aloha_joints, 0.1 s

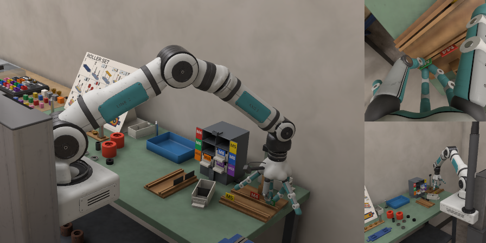R joints 29 53 74 0 53 -34, 630 -319 41, 0 0 -100, 100 8 0, 14, tips 0 -15 146, 111 -36 131, 9 12 147, -9 12 146, -113 -36 129. Torso joints 710. Base. Camera -561 -976 852, 69 62 -38, 68 -73 4
[0.510, 0.929, 1.290, -0.002, 0.921, -0.585, 0.09, 0.000, -0.015, 0.146, 0.111, -0.036, 0.131, 0.009, 0.012, 0.147, -0.009, 0.012, 0.146, -0.113, -0.036, 0.129, 0.710, 0.000, 0.000, 0.000]

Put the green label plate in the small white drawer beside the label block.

[0.510, 0.929, 1.291, -0.002, 0.921, -0.585, 0.04, 0.000, -0.011, 0.146, 0.113, -0.036, 0.130, 0.006, 0.008, 0.147, -0.006, 0.009, 0.146, -0.112, -0.037, 0.130, 0.710, 0.000, 0.000, 0.000]
